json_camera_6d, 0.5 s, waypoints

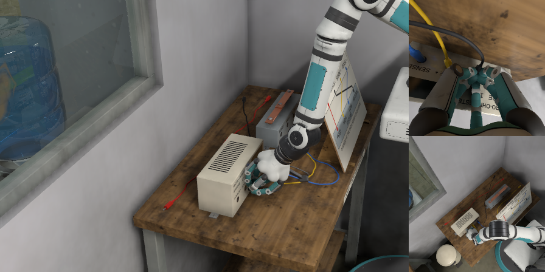R 144 146 1718, -49 59 64, -79 1 -61, 3, tips 0 -13 146, 14 2 146, 3 5 143, -7 7 145, -4 -3 142. Base. Camera 1069, -5 -86 -51
{"arm": {"position": [0.144, 0.146, 1.718], "rotation": [0.360, 0.809, -0.465, -0.795, 0.005, -0.607], "gripper": 0.003, "thumb": [0.000, -0.013, 0.146], "index": [0.014, 0.002, 0.146], "middle": [0.003, 0.005, 0.143], "ring": [-0.007, 0.007, 0.145], "little": [-0.004, -0.003, 0.142]}, "base": [0.000, 0.000, 0.000]}

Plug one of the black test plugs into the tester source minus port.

{"arm": {"position": [0.140, 0.145, 1.720], "rotation": [0.361, 0.809, -0.464, -0.793, 0.005, -0.609], "gripper": 0.005, "thumb": [0.000, 0.004, 0.135], "index": [-0.013, 0.004, 0.127], "middle": [-0.008, -0.011, 0.128], "ring": [0.007, -0.010, 0.129], "little": [0.013, 0.005, 0.129]}, "base": [0.000, 0.000, 0.000]}
